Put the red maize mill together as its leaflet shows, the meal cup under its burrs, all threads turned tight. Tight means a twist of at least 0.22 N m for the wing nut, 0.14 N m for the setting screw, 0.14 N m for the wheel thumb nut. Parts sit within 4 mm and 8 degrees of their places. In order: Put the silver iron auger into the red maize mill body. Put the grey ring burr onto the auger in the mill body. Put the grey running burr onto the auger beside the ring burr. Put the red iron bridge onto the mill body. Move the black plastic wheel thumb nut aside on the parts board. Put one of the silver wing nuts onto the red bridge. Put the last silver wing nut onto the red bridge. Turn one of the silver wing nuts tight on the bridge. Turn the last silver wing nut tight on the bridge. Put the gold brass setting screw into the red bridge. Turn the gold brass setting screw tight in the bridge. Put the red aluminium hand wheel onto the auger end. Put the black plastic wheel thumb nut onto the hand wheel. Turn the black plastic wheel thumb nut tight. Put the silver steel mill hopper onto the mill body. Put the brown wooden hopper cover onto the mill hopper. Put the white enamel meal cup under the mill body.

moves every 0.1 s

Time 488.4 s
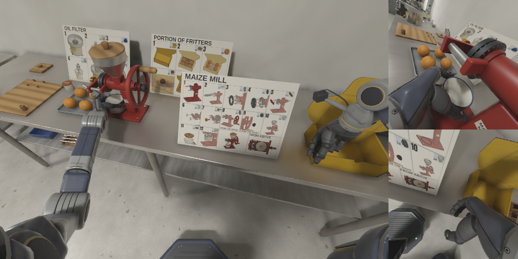C550 R597615318471582450542558570042t515518624i524575625m506576625r490540566l479539559e626574252 L401637409537547580591500458096t515509624i524397625m506397625r490459559l478460554e417618279 E500550

Lt500501500i499500500r500501506l501501505
Ll501501504
Lr500501505
Lr500500502
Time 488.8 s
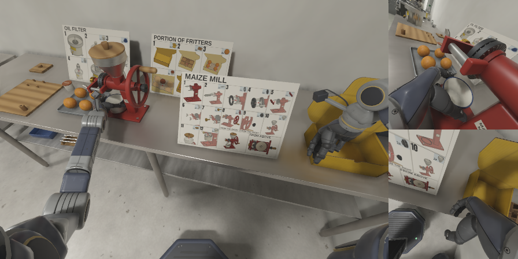C550 R597615318471582450542558570042t515518624i524575625m506576625r490540566l479539559e626574252 L401637409537547580591500458096t515509624i523397625m506397625r490460565l479461558e417618279 E500550

Lr500500501l500500501
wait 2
L494498487
L488496474
L485495467
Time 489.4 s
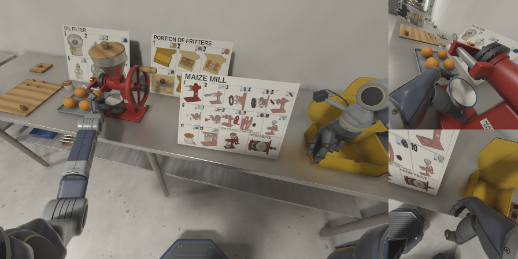C550 R597615318471582450541558570042t515518624i524575625m506576625r490540566l479539559e626574252 L398636404537547580591500458096t515509624i523397625m506397625r490460566l478461559e416621274 E500550

L485492466e492509471
L489485466e493508472
L493478465
L492476460
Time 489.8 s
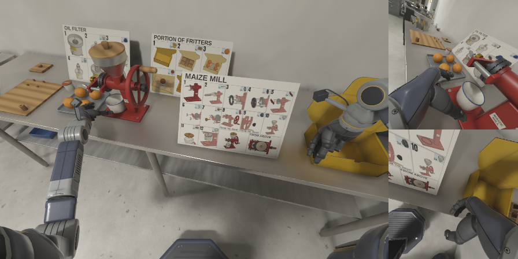C550 R597615318471582450542558570042t515518624i524575625m506576625r490540566l479539559e626573252 L394631391537547580591500458096t515510624i523397625m506397625r490460566l478461559e415625262 E500550

L489479456
L488483461
L490487471
L494493485
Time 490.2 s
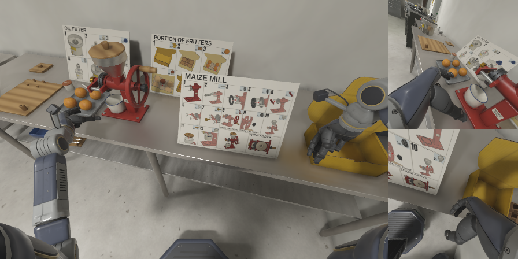C550 R597615319471582450542558570042t515518624i524575625m506576625r490540566l479539559e626573253 L389622373537547580591500458096t515510624i523397625m506397625r490460566l478461559e417628251 E500550

L498498495
hold
hold
hold
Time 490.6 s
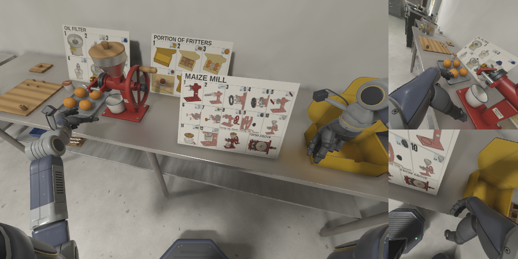C550 R597615319471582450542558570042t515518624i524575625m506576625r490540566l479539559e626573252 L388621372537547580591500458096t515510624i523397625m506397625r490460566l478461559e418628250 E500550

hold
hold
hold
hold
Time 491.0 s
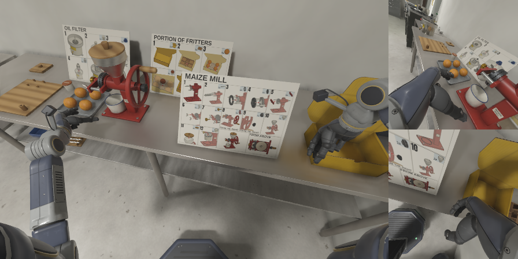C550 R597615319471582450542558570042t515518624i524575625m506576625r490540566l479539559e626573252 L388621372537547580591500458096t515510624i523397625m506397625r490460566l478461559e417628251 E500550

hold
hold
hold
hold
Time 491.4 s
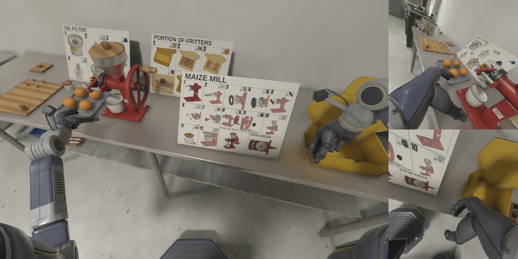C550 R597615319471582450542558570042t515518624i524575625m506576625r490540566l479539559e626573252 L388621372537547580591500458096t515510624i523397625m506397625r490460566l478461559e417628251 E500550

done
